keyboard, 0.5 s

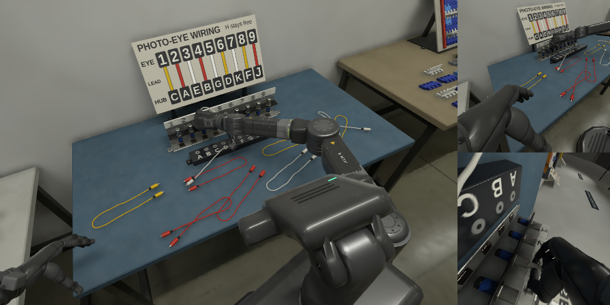R -160 669 818, -28 34 90, -96 -5 -28, 1, tips 15 35 106, 18 57 107, 6 45 63, -10 44 55, -22 42 51. L -405 623 201, 47 88 8, 16 1 -99, 96, tips 15 12 123, 21 -106 124, 4 -106 125, -13 -107 122, -28 -104 102. Base. Camera 785, -4 74 67, 100 6 0

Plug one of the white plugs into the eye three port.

R> a1 r6 w1 i1 l3 z5 thumb -5 -17 7 index -4 18 9 L> a1 f1 w1
